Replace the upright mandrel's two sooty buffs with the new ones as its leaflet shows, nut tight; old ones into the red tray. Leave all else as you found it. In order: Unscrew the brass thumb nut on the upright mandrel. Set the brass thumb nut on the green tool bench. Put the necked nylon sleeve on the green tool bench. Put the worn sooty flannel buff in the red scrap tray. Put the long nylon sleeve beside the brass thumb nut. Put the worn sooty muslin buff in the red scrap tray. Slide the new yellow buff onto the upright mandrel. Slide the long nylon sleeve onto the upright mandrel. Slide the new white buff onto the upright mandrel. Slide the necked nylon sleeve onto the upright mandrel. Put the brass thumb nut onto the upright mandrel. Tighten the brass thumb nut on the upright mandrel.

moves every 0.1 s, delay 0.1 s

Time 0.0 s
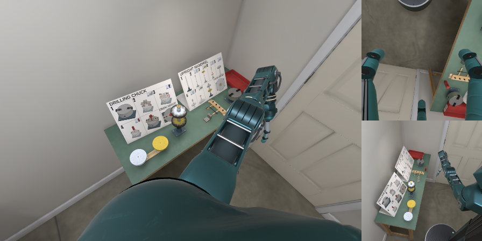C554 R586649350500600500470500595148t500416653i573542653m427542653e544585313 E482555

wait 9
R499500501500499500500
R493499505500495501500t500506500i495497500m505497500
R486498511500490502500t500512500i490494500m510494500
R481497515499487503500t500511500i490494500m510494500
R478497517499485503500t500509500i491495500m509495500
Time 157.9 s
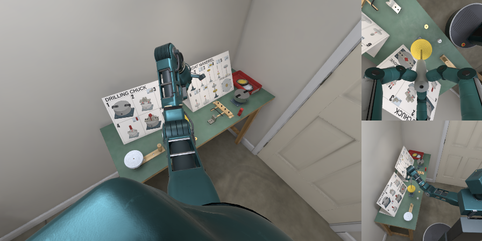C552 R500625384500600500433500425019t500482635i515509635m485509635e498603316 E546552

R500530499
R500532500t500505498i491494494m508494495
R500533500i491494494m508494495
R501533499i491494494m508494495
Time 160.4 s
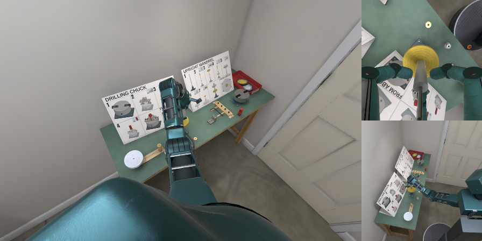C552 R500658384500600500433500425038t500472636i523513636m476514636e499616308 E546552

Rt500500501
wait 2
R500487500
R500474500
R500462500
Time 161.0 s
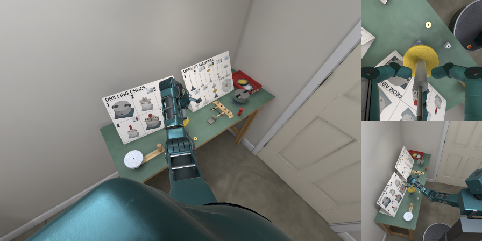C552 R500655384500600500433500425040t500472637i524514636m475514636e499614309 E546552

R500458499t500497499i503502500m498501500
R499458500t500493504i507504506m493504506
R498465498t500490510i512507513m489507513
R492475492500499500500t500484515i513507514m488507514
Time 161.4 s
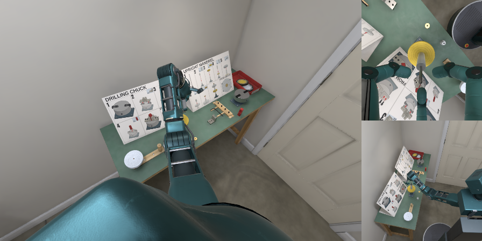C552 R500639384500600500433500425050t500467639i529517640m471517640e498609312 E546552

R485484486500498500500t500482511i515509510m485508510
R477493479499496500500t500481505i515508504m485509504
R472500474499495500500t500482501i515509501m484509501
R470508472500494500500t500486500i512507500m487507500
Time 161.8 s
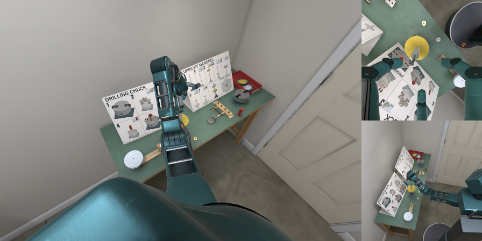C552 R493633378500600501436500423093t500445653i547527653m453527652e493612309 E546552

R471513473500494500500
R472517475499494500500t500497500
R472520475499494500500
R473522476500494500500
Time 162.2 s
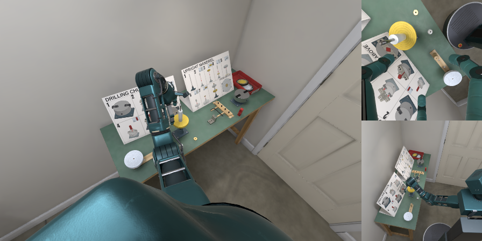C552 R481638367500600501443500418115t500434653i557533653m443533652e488621300 E546552

R473523476500493500500
R473522476499493500500
R473522476499493500500
R473521477500493500500
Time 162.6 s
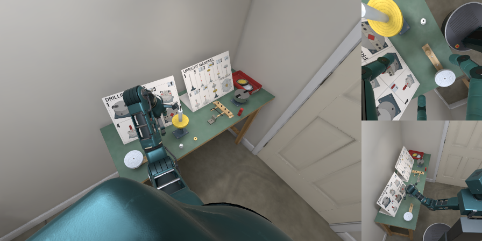C552 R470648357500600500452500412115t500434653i557533653m443533652e484628291 E546552

R472521477500493500500
R472521476500493500500
R472521476500493501500
R473521476500492501500
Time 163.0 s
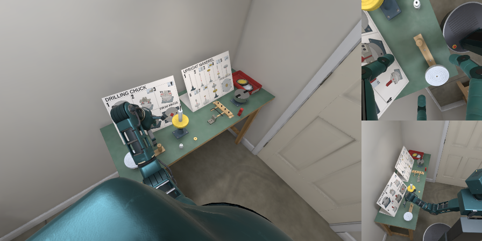C552 R458657347501600501461501408115t500434653i557533653m443533652e482633282 E546552

R473522476499492500500
R473523477499492500500
R473522478500492500500
R476518480500493501500
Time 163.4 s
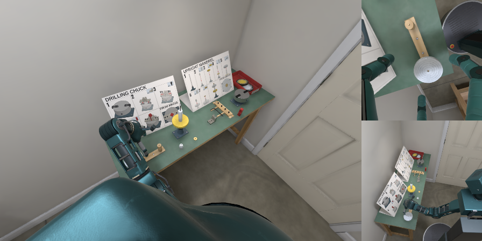C552 R446666337500600500472500404115t500434653i557533653m443533652e480636274 E546552

R482514484500495501500
R490508491
R497503497500499500500
hold
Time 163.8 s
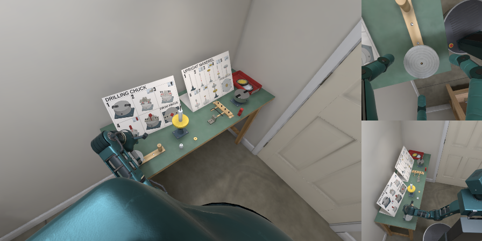C552 R440671332500600500478500403115t500434653i557533653m443533652e479637271 E546552

hold
R500511501
R500523501
R500529500
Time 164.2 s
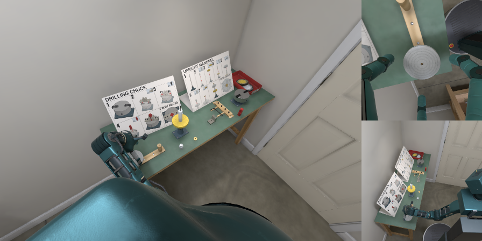C552 R440675332500600500478500402115t500434653i557533653m443533652e480638270 E546552

R500527500
R500522499
R500517499
R500509500
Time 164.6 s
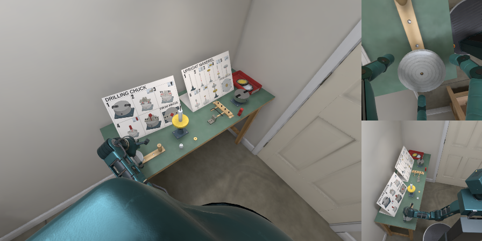C552 R440685332500600500478500402115t500434653i557533653m443533652e482639269 E546552

R500503500
hold
Rt500505500i498499500m503498500
Rt500511500i493496500m508496500
Rt500513500i490494500m511494500
Rt500508500i490494500m511494500
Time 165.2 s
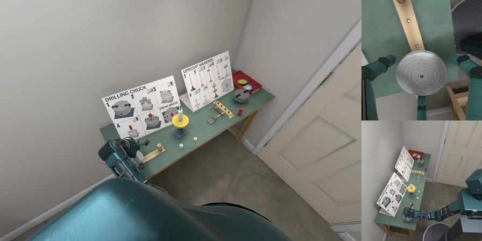C552 R440686332500600500478500402103t500442653i553530653m448530652e482639269 E546552

Rt500504500i491495500m505497500
Rt500492500i499500500m501499500
Rt500498500i493496500m508495500
Rt500505500i486492499m515491499
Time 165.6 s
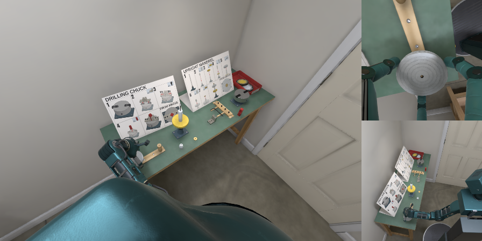C552 R440686332500600500478500402096t500442653i548528653m452528652e482639269 E546552

Rt500512499i482490497m519489497
hold
Rt500509499
hold
Rt500508500
R501499501
R501493501
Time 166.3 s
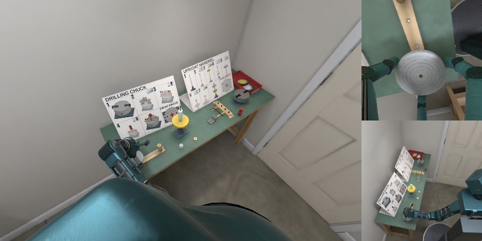C552 R440686332500600500478500402092t500444653i546527653m454527652e482639269 E546552

R501484501
R503473505500501500500
R507466510500504500500
R513463519500507500500
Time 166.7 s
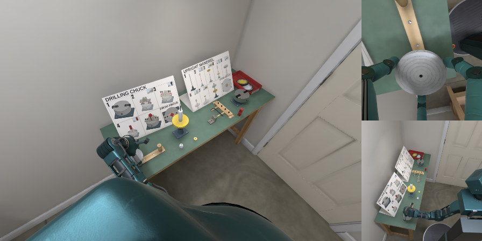C552 R441678333500600500477500403092t500444653i546527652m454527652e481638271 E546552

R520462526500509500500
R524463532500510500500
R526465534500511500500
R527466535500511500500
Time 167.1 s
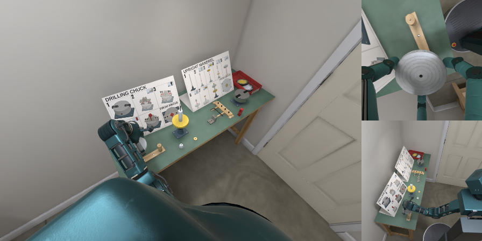C552 R449663344500600501464500407092t500444653i546527652m454527652e479632282 E546552

R528468535500510500500
R529468536500510499500
R529469535500510499500
R530470536500511500500
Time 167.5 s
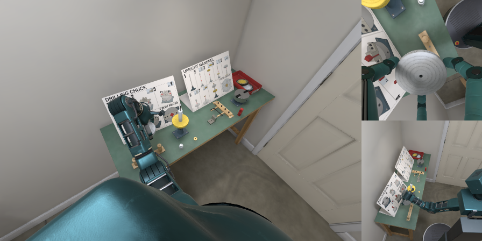C552 R461649359500600500450500413092t500444653i546527652m454527652e480623295 E546552

R531472536500510500500
R532474536500510500500
R534476536500510500500
R536478535501510500500
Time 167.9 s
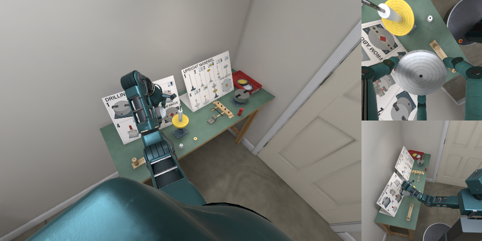C552 R474638374500600499438499421092t500444653i546527652m454527652e485610308 E546552

R535481533501510500500
R530486526501508500500
R522490519501506499500
R511495510
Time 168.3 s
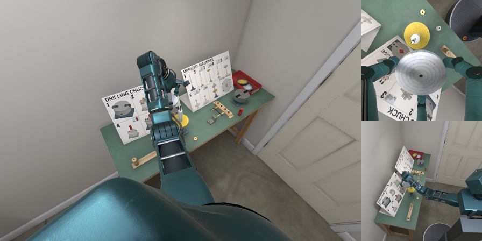C552 R487631386500600500429500430092t500444653i546527652m454527652e490599316 E546552

R503498503
R500500499500500500500
hold
R502500500
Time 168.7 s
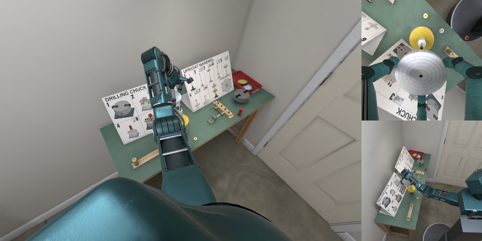C552 R489630388500600500427500431092t500444653i546527652m454527652e491598317 E546552

R510502497
R519505494501500500500
R524507492
R523506492501500500500
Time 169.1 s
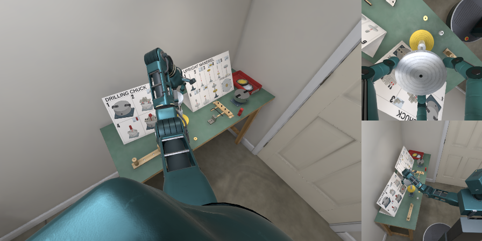C552 R494632386500600501427501431092t500444653i546527652m454527652e495603315 E546552

R517506494
R508508497
R502507499
R500507500i483491498m518491498
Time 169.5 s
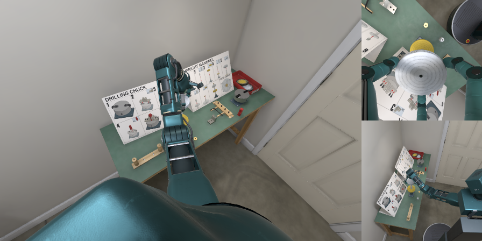C552 R500634385500600502427501431092t500444653i546527652m454527652e497607313 E546552

R500505500
R500505500i483491498m518491498
R500503500i483491498m518491498
Ri483491498m518491498
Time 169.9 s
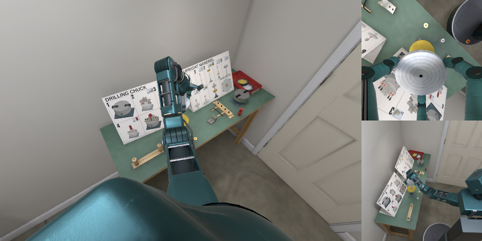C552 R500637385500600501427501431092t500444653i546527653m454527652e497608313 E546552

Ri483492498m518491498
Ri483492498m518491498
R500501500i483492498m518491498
R500510500i483492498m518491498
R500520500i483492498m518491498
R500525500i483492498m518491498
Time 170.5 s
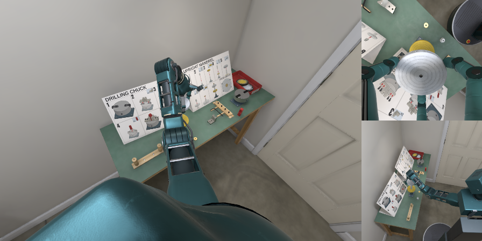C552 R500640385500600501427501431092t500444653i546527653m454527652e497609312 E546552

R500524500i483492498m518491498
R500518500i483492498m518491498
R500512500i483492498m518491498
R500506500i483492498m518491498
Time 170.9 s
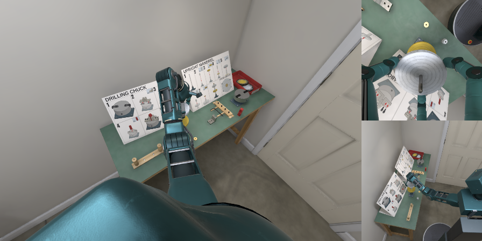C552 R500648385500600501427501431092t500444653i546527653m454527653e498612310 E546552

Ri483492498m518491498
Ri482492498m518491498
Ri483492498m518491498
Rt500506500i487494499m514494499
Rt500502500i495498500m505498500
Rt500499500i501500500m499500500
Rt500499500
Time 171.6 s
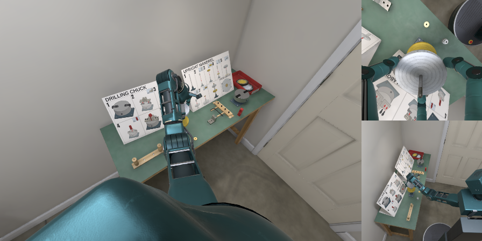C552 R500649385500600502427501431094t500443653i547527653m453527653e498612310 E546552

Rt500498500i501501500m499501500
Rt500498500i502501500m498501500
Rt500494500i506504500m494504500
Rt500495500
